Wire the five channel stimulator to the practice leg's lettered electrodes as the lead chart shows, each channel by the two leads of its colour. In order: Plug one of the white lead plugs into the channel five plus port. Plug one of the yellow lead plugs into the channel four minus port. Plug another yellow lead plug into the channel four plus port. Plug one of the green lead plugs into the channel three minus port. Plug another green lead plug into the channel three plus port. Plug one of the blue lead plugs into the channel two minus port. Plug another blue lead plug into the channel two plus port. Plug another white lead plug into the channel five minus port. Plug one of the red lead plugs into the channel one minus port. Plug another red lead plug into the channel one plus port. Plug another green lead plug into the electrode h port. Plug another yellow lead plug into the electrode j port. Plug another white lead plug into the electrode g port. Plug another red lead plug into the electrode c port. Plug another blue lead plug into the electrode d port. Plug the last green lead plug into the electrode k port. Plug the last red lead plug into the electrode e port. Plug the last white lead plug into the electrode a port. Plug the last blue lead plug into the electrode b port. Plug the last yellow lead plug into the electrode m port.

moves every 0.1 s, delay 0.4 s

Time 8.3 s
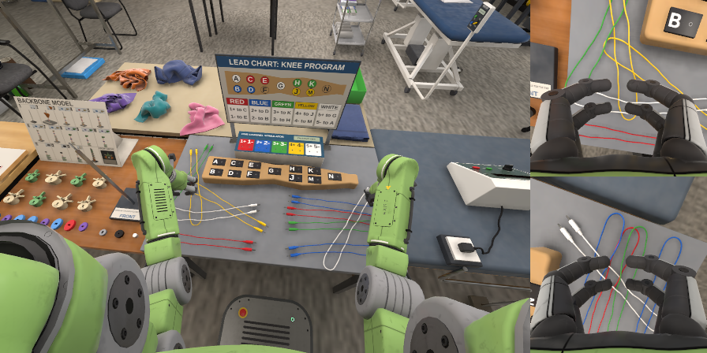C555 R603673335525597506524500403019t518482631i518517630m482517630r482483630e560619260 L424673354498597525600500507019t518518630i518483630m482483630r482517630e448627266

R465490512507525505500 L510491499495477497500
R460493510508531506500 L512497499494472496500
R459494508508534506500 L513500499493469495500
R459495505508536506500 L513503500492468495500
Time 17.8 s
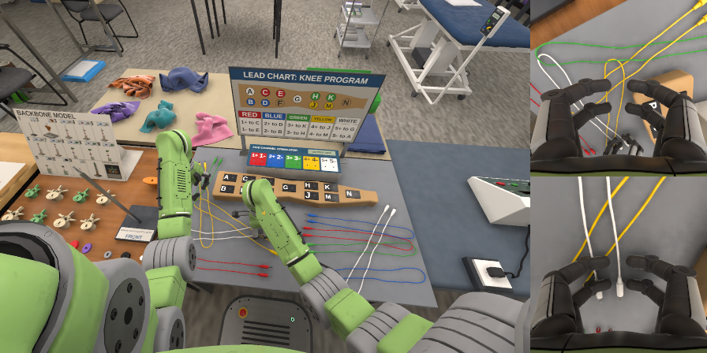C555 R497697327500600500489500599019t518482631i518517630m482517630r482482631e537641262 L437674354500600500548500588019t518518630i518483630m482483630r482517630e449626279

R499501500r500501499
hold
hold
hold
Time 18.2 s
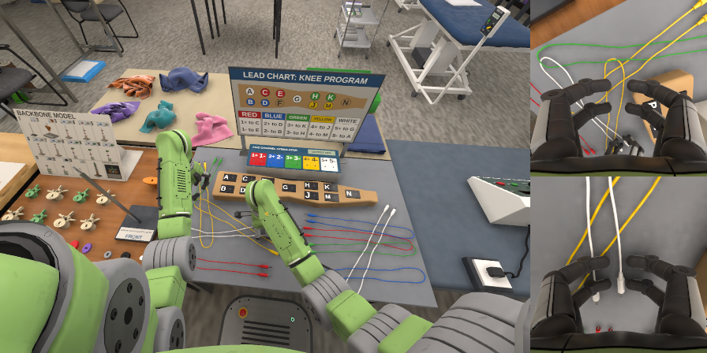C555 R498697327500600500489500599019t518482631i518517630m482517630r482482631e538641261 L437674354500600500548500588019t518518630i518483630m482483630r482517630e449626279

hold
R498500500t500505500i500495500m500495500r500505500
R497500500
R498500500t500505500i500495500m500495500r500505500
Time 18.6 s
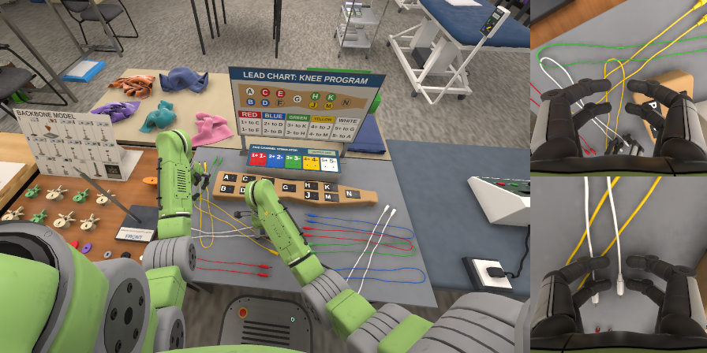C555 R498698327500600500489500599019t518482631i518517630m482517630r482482631e537641261 L437674354500600500548500588019t518518630i518483630m482483630r482517630e449626279

R500499500501500500500t500503500i500495500m500495500r500505500
Rt500503500i500495500m500495500r500505500
Rt500503500i500495500m500501500r500499500
Rt500504500i500495500m500501499r500499499
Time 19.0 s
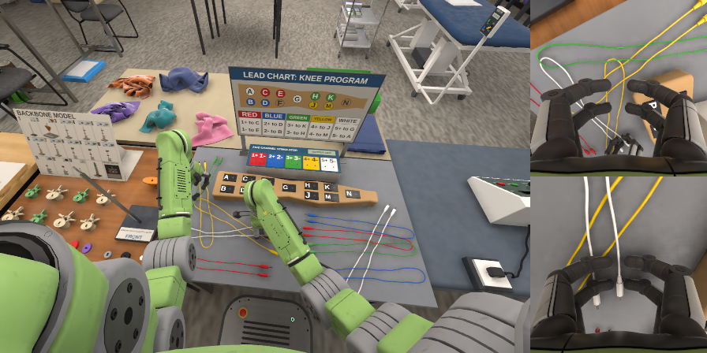C555 R497698327500600500489500599011t518486631i518513630m482513630r482486631e537641262 L437674354500600500548500588019t518518630i518483630m482483630r482517630e449626279

Rt500504500i500495500
Rt500504500i500495500
Rt500505500i500495500
Ri500494499
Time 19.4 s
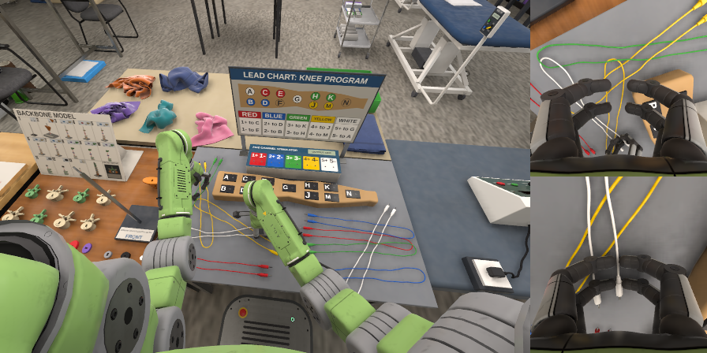C555 R497698327500600500489500599002t518490631i518508630m482512631r482488631e537641262 L437674354500600500548500588019t518518630i518483630m482483630r482517630e449626279

Rt500508494i500488492m500489495r500511495
Rt500515487i500477481m500479486r500521486
Rt500519484i500473476m500476483r500524483
Rm500475482r500525482
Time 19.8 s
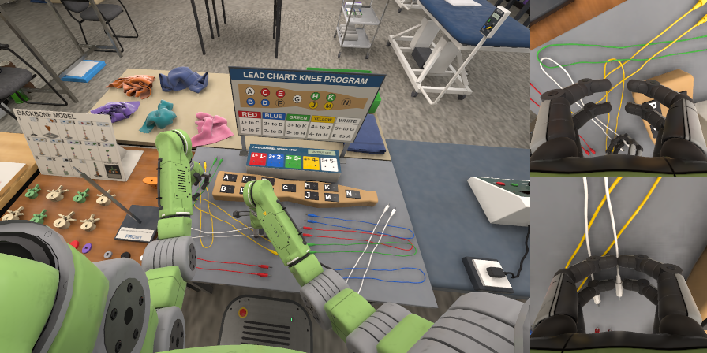C555 R497697327500600500489500599000t518492633i518506632m482512630r482487630e537641262 L437674354500600500548500588019t518518630i518483630m482483630r482517630e449626279

Ri500473477
Rt500519484i500472476m500474481r500526481
Rt500520483i500472475m500474480r500527480
Ri500471475m500473479r500527479
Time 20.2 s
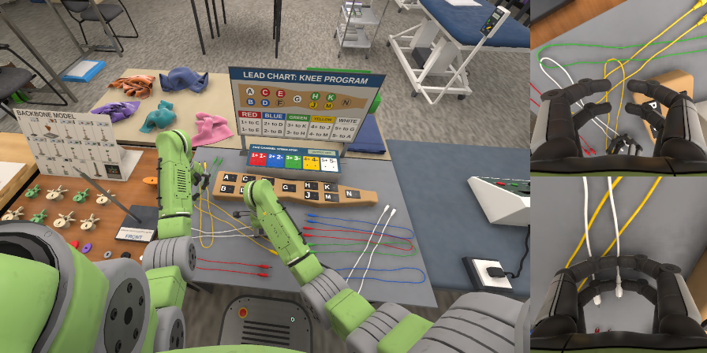C555 R497698327500600500489500599000t518493632i518505631m482510629r482489630e537641262 L437674354500600500548500588019t518518630i518483630m482483630r482517630e449626279

hold
Rt500518485i500474478m500476482r500525482
R501499499t500507492i500488489m500487491r500514491
Rt500494498i500506498m500502499r500499499
Rt500490499i500513499m500507500r500493500
Rt500489500i500514500m500508501r500492501
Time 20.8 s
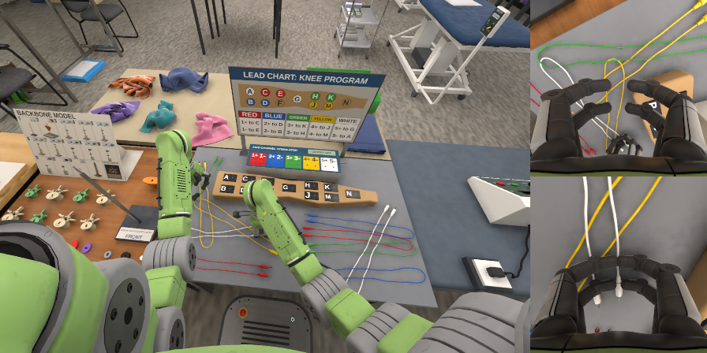C555 R497698328500600500489500599000t519493632i518505631m482510630r482489630e537641262 L437674354500600500548500588019t518518630i518483630m482483630r482517630e449626279

R500499499t500494500i500510501r500493501
Rt500498500i500503501m500503501r500498501
hold
R501497499
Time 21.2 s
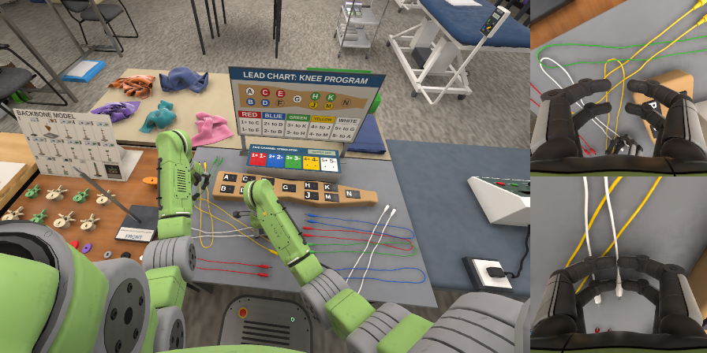C555 R497697327500600500489500599005t519488630i518509629m482512629r482488629e537641262 L437674354500600500548500588019t518518630i518483630m482483630r482517630e449626279

R501493499t500501500
R501487499
R501481499
R500479499
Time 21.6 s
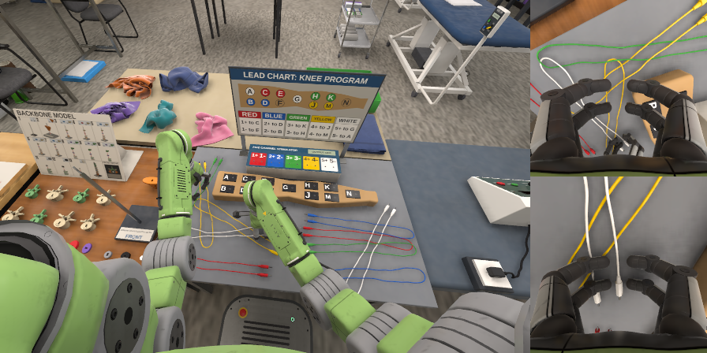C555 R497697327500600500489500599020t519482630i518518631m482518631r482482631e537641262 L437674354500600500548500588019t518518630i518483630m482483630r482517630e449626279

R500482499
R500487500
hold
R501498499
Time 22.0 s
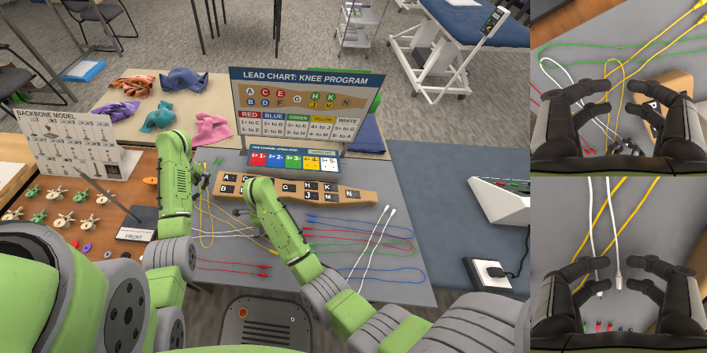C555 R497692327500600501489499599019t519483630i518518631m482518631r482482631e537640262 L437674354500600500548500588019t518518630i518483630m482483630r482517630e449626279

hold
hold
hold
hold
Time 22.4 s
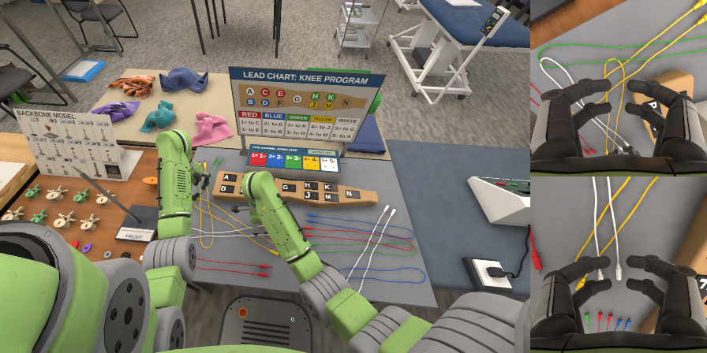C555 R497687328500600500490500599019t519483630i518518631m482518631r482482631e536639263 L437674354500600500548500588019t518518630i518483630m482483630r482517630e449626279

hold
R502510500500499500500
R503519501500498500500
R502520501
R501516500
R501512499
R501508498
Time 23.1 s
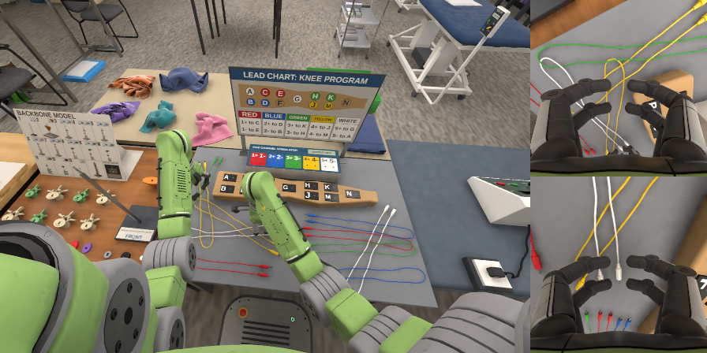C555 R497688328500600500489500599019t519483630i518518631m482518631r482482631e536639263 L437674354500600500548500588019t518518630i518483630m482483630r482517630e449626279

R501504498
R501503497
hold
hold
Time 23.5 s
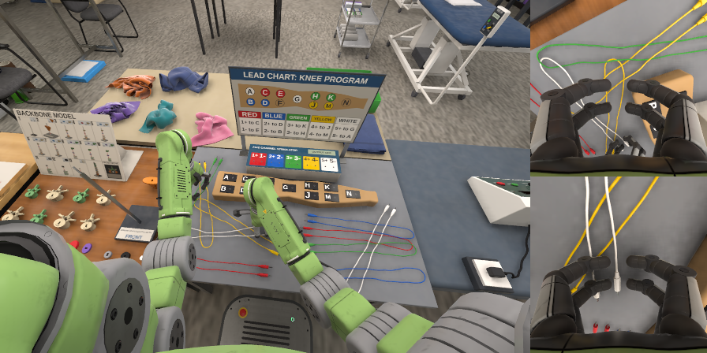C555 R497696328500600500488500599019t519483630i518518631m482518631r482482631e537641262 L437674354500600500548500588019t518518630i518483630m482483630r482517630e449626279

hold
hold
hold
hold
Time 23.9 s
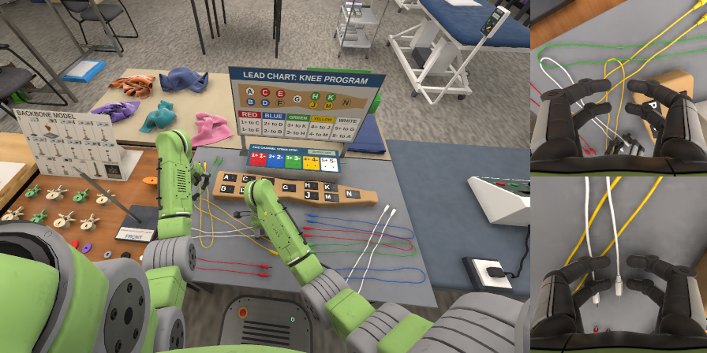C555 R497698327500600500488500599019t519483630i518518631m482518631r482482631e537641262 L437674354500600500548500588019t518518630i518483630m482483630r482517630e449626279

Rt500505500i500495500m500495500r500505500
hold
Ri500495500m500495500r500505500
Rt500503500i500495500m500495500r500505500
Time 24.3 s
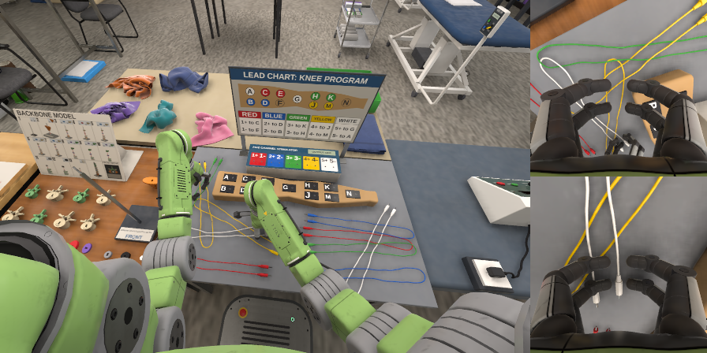C555 R497698327500600500488500599019t519483630i518518631m482518631r482482631e537641261 L437674354500600500548500588019t518518630i518483630m482483630r482517630e449626279

Ri500495500m500495500r500505500
R501500499t500503500i500495500m500495500r500505500
Rt500503500i500495499m500500499r500500499
Rt500504500i500495500
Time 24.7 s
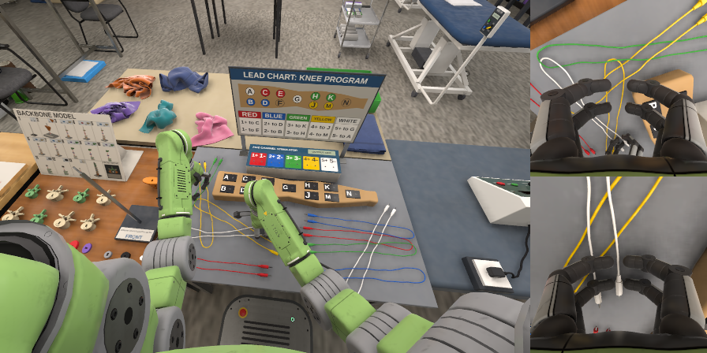C555 R497697327500600500488500599010t519487630i518513631m482514631r482487631e537641262 L437674354500600500548500588019t518518630i518483630m482483630r482517630e449626279

Rt500504500i500495500r500500499
Rt500504500i500495500
Rt500505499i500494499
Rt500501499i500498499
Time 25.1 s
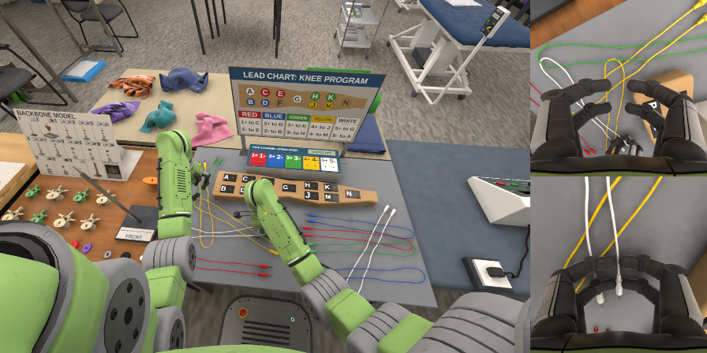C555 R497697328500600500488500599001t519491631i518507631m482511632r482489632e537641262 L437674354500600500548500588019t518518630i518483630m482483630r482517630e449626279

Rt500508494i500487491m500489494r500512494
Rt500516487i500477481m500479486r500522485
Rt500520483i500471474m500473479r500527478
Rt500520483
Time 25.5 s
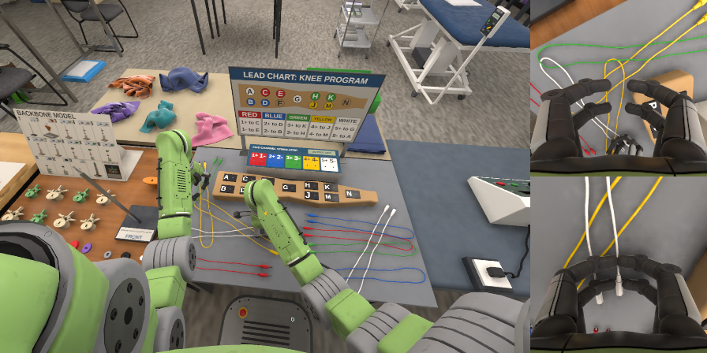C555 R497697327500600500488500599000t519493632i518505632m482512630r482488631e537641262 L437674354500600500548500588019t518518630i518483630m482483630r482517630e449626279

hold
hold
Rt500517487i500476481m500478485r500522485
Rt500513490i500481486m500483490r500517489
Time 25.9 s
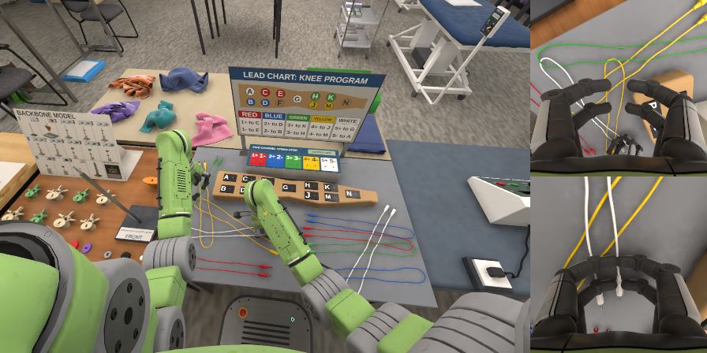C555 R497698327500600500488500599000t519493632i518504631m482510630r482490630e537641261 L437674354500600500548500588019t518518630i518483630m482483630r482517630e449626279

Rt500511493i500485490m500487493r500513493
Rt500511492i500485489
Rr500513492
Rt500512491i500483487m500485491r500515491
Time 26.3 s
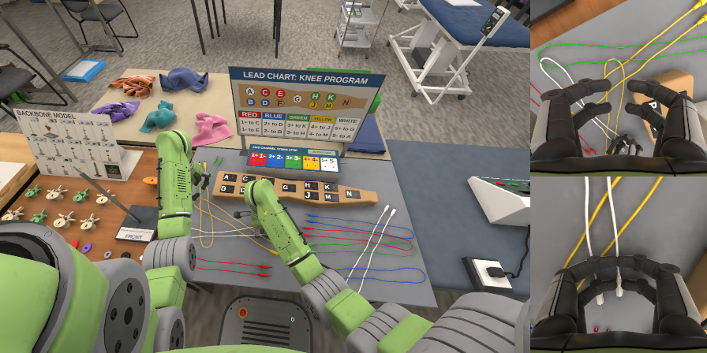C555 R497698327500600500488500599000t519493632i518504631m482510630r482490630e537641262 L437674354500600500548500588019t518518630i518483630m482483630r482517630e449626279

hold
hold
hold
hold
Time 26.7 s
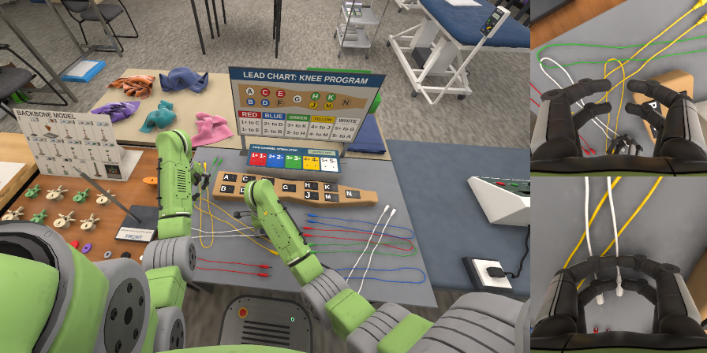C555 R497698327500600500488500599000t519493632i518504632m482510630r482490630e537641261 L437674354500600500548500588019t518518630i518483630m482483630r482517630e449626279

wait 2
R500497499
R500492499
R501484499t500511492i500484489m500486492r500513492
R502477500
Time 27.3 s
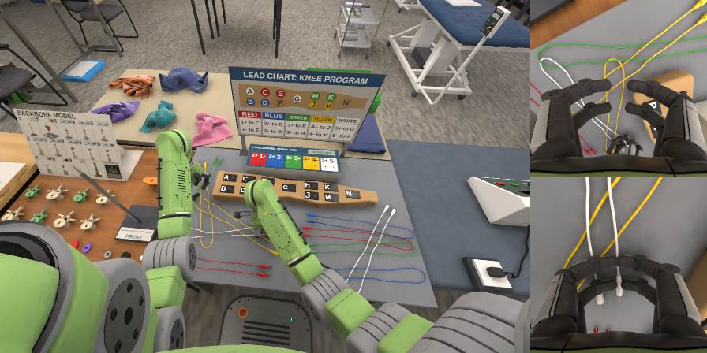C555 R497698327500600500488500599000t519493632i518504632m482510630r482490630e537641261 L437674354500600500548500588019t518518630i518483630m482483630r482517630e449626279

R505469503500501500500
R509464507501501499500t500513491i500481487m500484490r500516490
R516464513506492496500t500515488i500479483m500481487r500519487
R521468517511481492500t500517487i500476481m500478485r500521485
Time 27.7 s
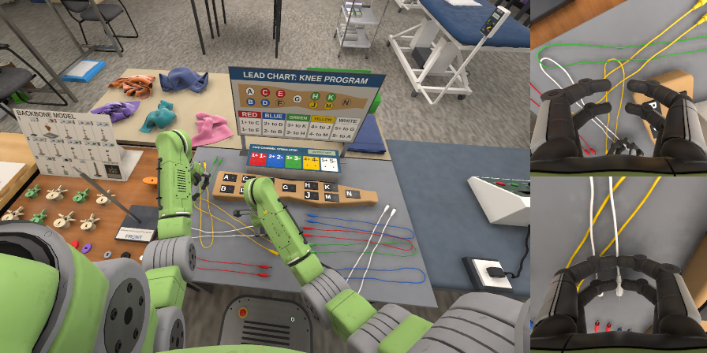C555 R497693327500600500488500599000t519493632i518504632m482510630r482490630e537641261 L437674354500600500548500588019t518518630i518483630m482483630r482517630e449626279

R522474517513474489500t500518485i500474477m500476482r500524482
R520480515515471487500t500520484i500472475m500474480r500526480
R518485513515469485500t500521483i500471474m500473479r500527479
R517487512515469484500
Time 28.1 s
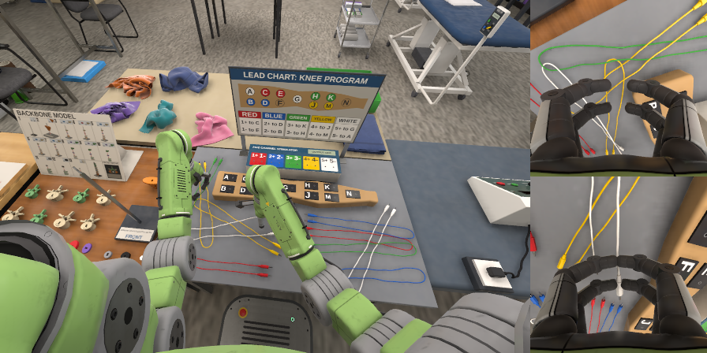C555 R502679332503600507480494598000t519493632i518504632m482510630r482490630e537638263 L437674354500600500548500588019t518518630i518483630m482483630r482517630e449626279

R516488512514470483500
R516490512514471482500
R516491511514471481500
R516491511514472480500
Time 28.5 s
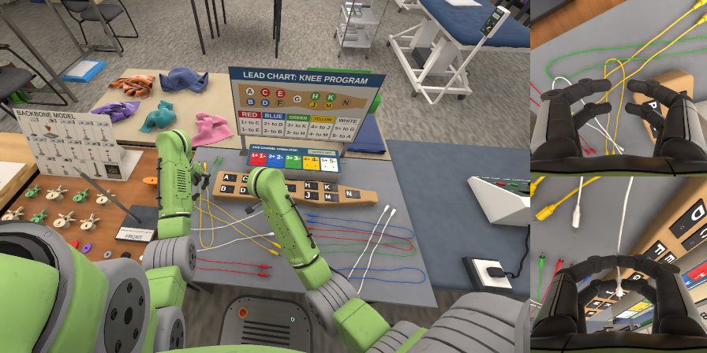C555 R511671339514594531439483577000t519493632i518504632m482510630r482490630e539638259 L437674354500600500548500588019t518518630i518483630m482483630r482517630e449626279

R516491511514473479500
R516493511514474477500
R516494511514476475500
R516494511513477474500
